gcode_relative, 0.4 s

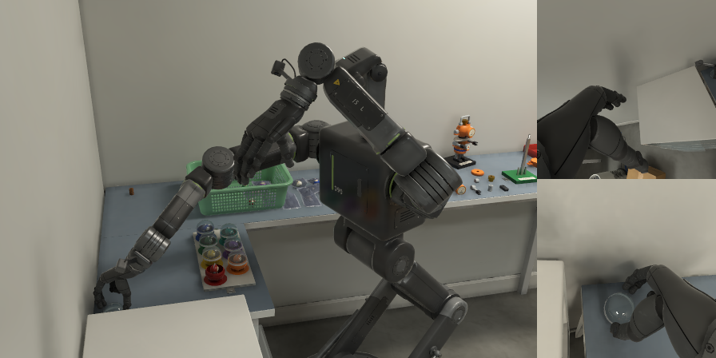R 715 -184 27, 17 11 -98, 56 -83 0, 59, tips 15 10 124, 23 83 125, 6 84 125, -10 40 66, -21 39 60. L 484 199 516, 0 0 -100, -100 0 0, 96, tips 15 12 123, 21 -106 124, 4 -106 125, -13 -107 122, -28 -104 102. Base. Camera 1013 1034 952, -49 -76 -42, -84 54 0

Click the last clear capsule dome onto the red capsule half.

T1 G91 G1 X-0.3 Y0.6 Z-6.4 A0.0 B0.0 C0.0 S50.6
T1 M100 (thumb) 0.2 0.1 0.0
T1 M100 (index) 1.0 -2.0 0.0
T1 M100 (middle) -0.1 -7.5 0.1
T2 G91 G1 X0.0 Y0.3 Z-0.1
